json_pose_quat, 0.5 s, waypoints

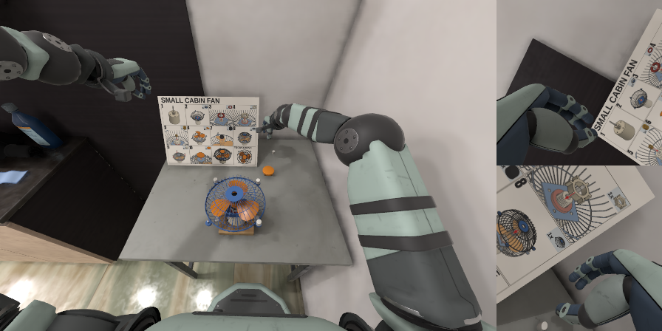R 717 -68 137, 13 4 -99, 97 20 13, 28, tips 13 19 105, 20 60 106, 6 60 105, -9 34 55. L 577 301 380, 41 9 -91, -90 22 -39, 5, tips 13 -31 105, 20 -49 106, 5 -48 106, -8 -34 55. Base. Camera 133 3 588, 66 1 -75, 2 -100 0
{"right": {"position": [0.717, -0.068, 0.137], "rotation": [0.039, 0.631, 0.773, 0.055], "gripper": 0.028, "thumb": [0.013, 0.019, 0.105], "index": [0.020, 0.060, 0.106], "middle": [0.006, 0.060, 0.105], "ring": [-0.009, 0.034, 0.055]}, "left": {"position": [0.577, 0.301, 0.380], "rotation": [0.192, -0.618, 0.756, -0.100], "gripper": 0.005, "thumb": [0.013, -0.031, 0.105], "index": [0.020, -0.049, 0.106], "middle": [0.005, -0.048, 0.106], "ring": [-0.008, -0.034, 0.055]}, "base": [0.000, 0.000, 0.000]}

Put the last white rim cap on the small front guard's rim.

{"right": {"position": [0.738, -0.111, 0.012], "rotation": [-0.011, 0.680, 0.733, 0.007], "gripper": 0.029, "index": [0.020, 0.060, 0.105]}, "left": {"position": [0.576, 0.300, 0.380], "gripper": 0.006, "index": [0.019, -0.048, 0.105], "middle": [0.005, -0.048, 0.105]}}
